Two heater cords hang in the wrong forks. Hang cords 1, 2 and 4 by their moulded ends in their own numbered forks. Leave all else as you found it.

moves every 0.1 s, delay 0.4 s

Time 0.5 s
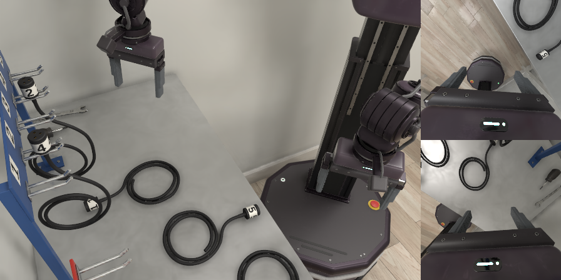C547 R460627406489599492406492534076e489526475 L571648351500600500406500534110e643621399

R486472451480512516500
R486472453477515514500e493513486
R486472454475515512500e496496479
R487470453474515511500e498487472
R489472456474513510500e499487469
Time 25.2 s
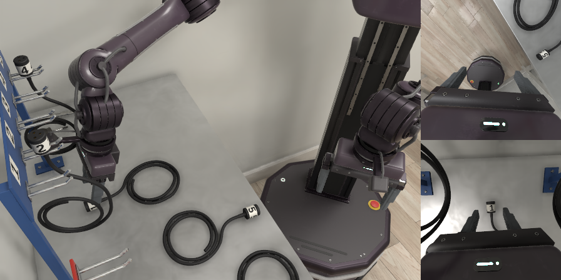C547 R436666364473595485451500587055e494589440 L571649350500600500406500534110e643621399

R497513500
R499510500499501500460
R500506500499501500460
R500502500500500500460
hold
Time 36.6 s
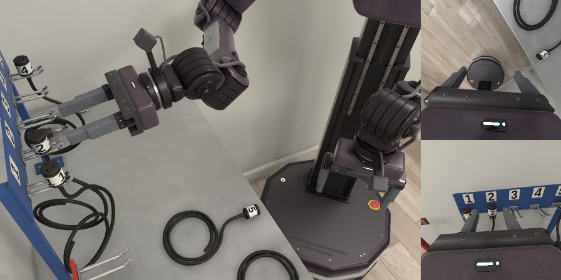C547 R444594350411514458457500590055e505604457 L571649351500600500406500534110e643621399

R478499546503500494500
R479499546502501494500
R482499542502501495500
R485499535503500496500
R489499525502500497500
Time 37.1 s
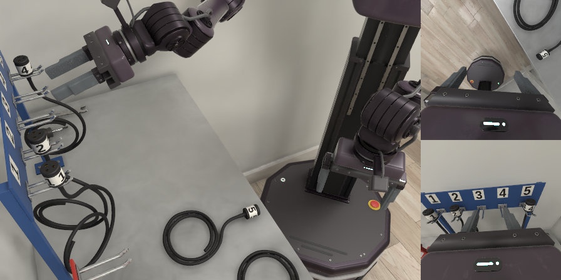C547 R432594374413528458457500590055e516610475 L571649351500600500406500533110e643621399

R494500516501500497500
R498499508
hold
hold
R499499499
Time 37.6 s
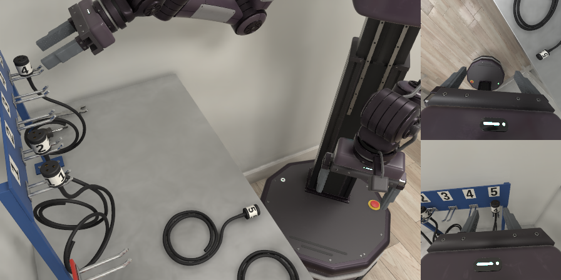C547 R423594393416537460457500590055e526616471 L571649351500600500406500534110e643621399

R495501498e493496502
R490503496
R487505494
R485506493
R485506493
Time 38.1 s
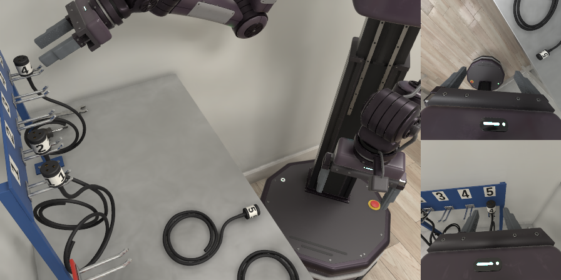C547 R421595393416538460457500590055e524616471 L571648350500600500406500534110e643621399

R488505494
R491503496500500501460
R495501498500500500460
R498500499500500500460
hold
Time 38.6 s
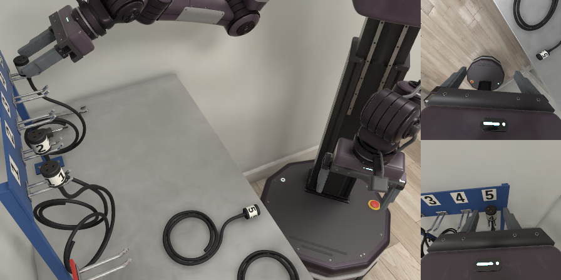C547 R412599389416538460457500590055e519614469 L571649350500600500406500534110e643621399

R501499501500500500460
R501499501500500500464
hold
hold
hold
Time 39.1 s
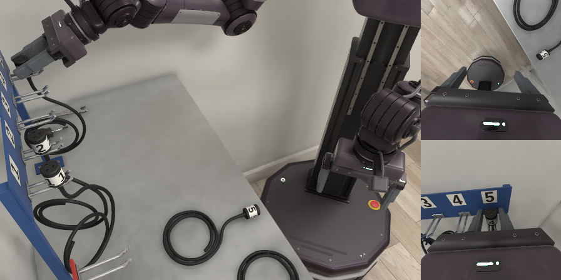C547 R410600388416538460457500590025e518613468 L571649350500600500406500534110e643621399

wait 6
R503498501
R505495502
R509492504
R514491507
R521492507
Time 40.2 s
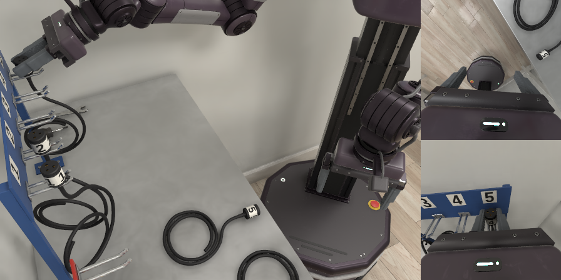C547 R411600389416538461457500590025e518613468 L571649350500600500406500534110e643621399

R526494505
R528496496
R528498484
R523498476
R518499473
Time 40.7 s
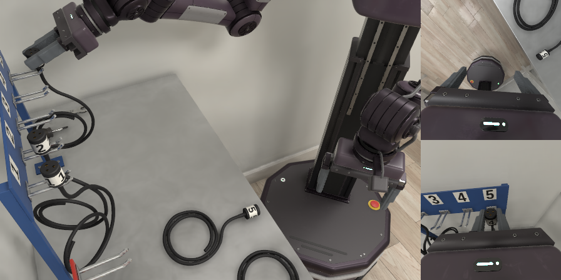C547 R419597392416538461458499591025e522615471 L571648351500600500406500534110e643621399

R513499478
R509499486
R505498494
R503498499
hold
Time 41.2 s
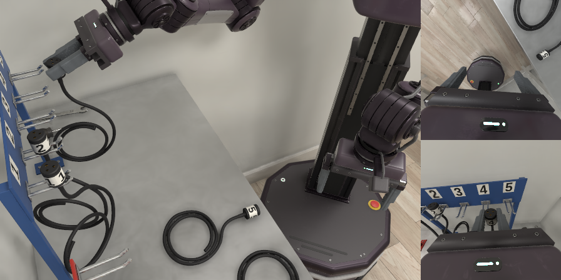C547 R430596380416538461458500591025e518612473 L571649350500600500406500534110e643621399

hold
hold
hold
hold
hold
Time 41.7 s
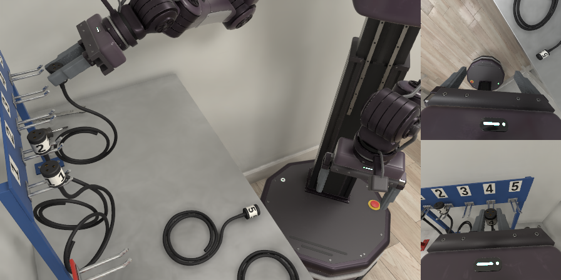C547 R431596378416538461457500590025e517611473 L571649351500600500406500534110e643621399

hold
R500498500
R497499499
R493499497
R490499495
R488499494e492497491
R486500494e491496491
R486501495
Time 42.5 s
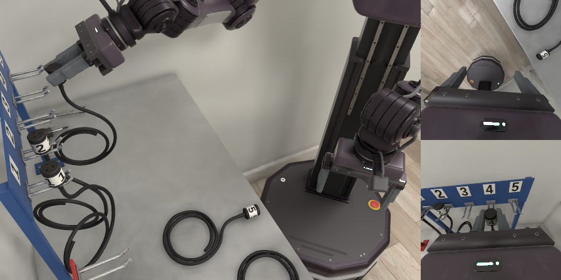C547 R429596378416538461457500590025e516611471 L571649351500600500406500534110e643621399

R488503495
R492503496
R494503497
R497502498
R499501500
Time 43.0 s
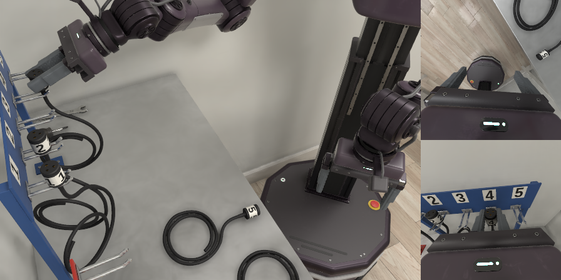C547 R421597374416538461457500590025e513610466 L571649350500600500406500534110e643621399

R501500501
hold
hold
hold
R501499501500500500530
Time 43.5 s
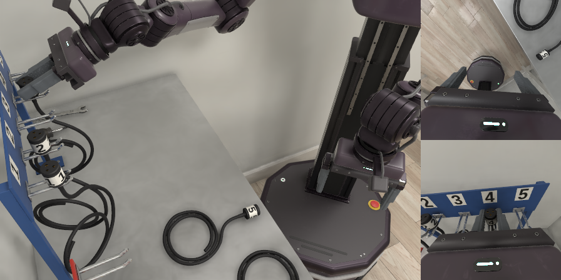C547 R418600372416538460457500590025e512609465 L571649350500600500406500534110e643621399

hold
hold
hold
hold
hold
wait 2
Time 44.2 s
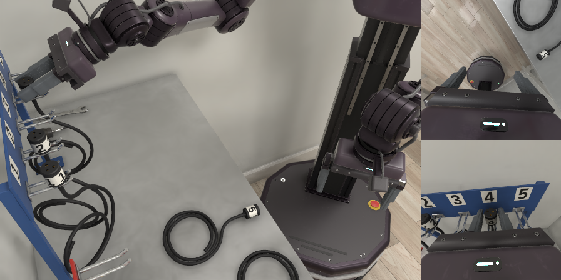C547 R418600372416538461457500590049e512609465 L571649350500600500406500534110e643621399

R507497503
R513496506500500500540
R521494510500500500540
R529491513499500501540
R533489515500500501540
R532488515500500500540
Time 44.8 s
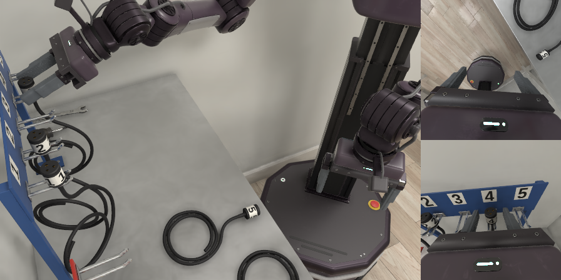C547 R421599373416538461457500590055e513610467 L571649350500600500406500534110e643621399

R525490512
R516493508
R508496503
R503498501
hold
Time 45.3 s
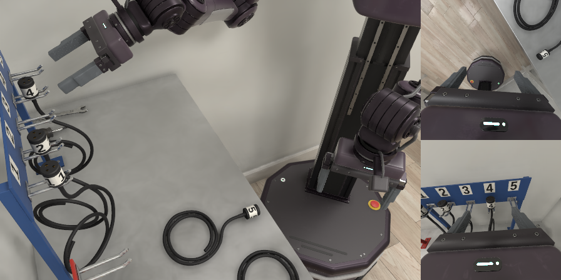C547 R436594381416537460457500590106e519612476 L571648351500600500406500534110e643621399

hold
hold
hold
hold
hold
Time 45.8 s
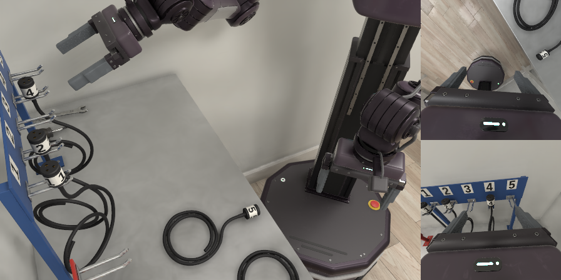C547 R437593382416537460457500590110e520611477 L571649350500600500406500534110e643621399

hold
hold
hold
hold
hold
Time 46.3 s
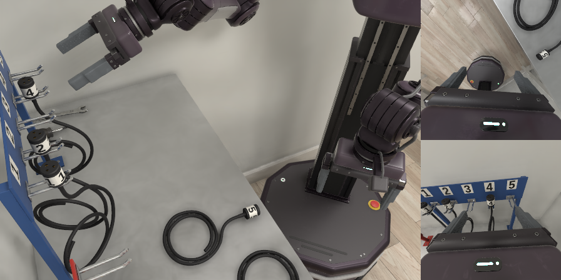C547 R437593382416537460457500590110e520611477 L571649350500600500406500534110e643621399

done
